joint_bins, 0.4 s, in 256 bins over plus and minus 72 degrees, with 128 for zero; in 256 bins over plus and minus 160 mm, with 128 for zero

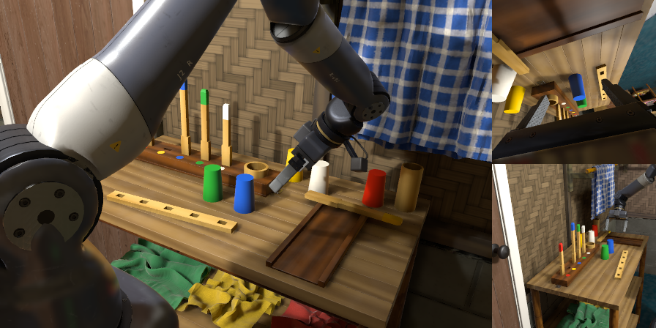R joints 20 54 71 35 72 53, 564 -52 112, 0 58 -81, -100 -1 0, 104. Torso joints 503. Base. Camera -135 -358 466, 79 46 -40, 51 -86 2

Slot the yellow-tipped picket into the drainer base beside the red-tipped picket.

146 150 102 144 145 125 242 128 128 128 128
